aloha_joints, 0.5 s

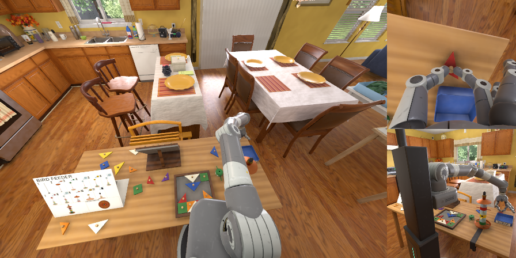R joints -10 91 -52 50 43 70 17, 767 -147 36, 2 -5 -100, 36 -93 6, 8, tips 0 -17 176, 30 117 163, 0 14 178, -30 117 164. Torso joints 865. Base. Camera 18 165 992, 66 7 -75, 11 -99 0
[-0.170, 1.582, -0.916, 0.867, 0.742, 1.216, 0.296, 0.05, 0.000, -0.017, 0.176, 0.030, 0.117, 0.163, 0.000, 0.014, 0.178, -0.030, 0.117, 0.164, 0.865, 0.000, 0.000, 0.000]

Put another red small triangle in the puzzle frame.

[-0.280, 1.492, -0.950, 1.034, 0.770, 1.231, 0.313, 0.00, 0.000, -0.007, 0.172, 0.030, 0.102, 0.173, 0.000, -0.002, 0.171, -0.030, 0.108, 0.171, 0.866, 0.000, 0.000, 0.000]
